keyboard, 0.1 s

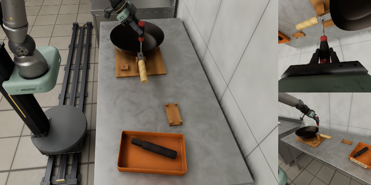R 11 531 847, 66 74 -14, 21 1 98, 33. Base. Camera 801, 0 76 65, 100 0 0

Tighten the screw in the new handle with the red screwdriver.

> x10
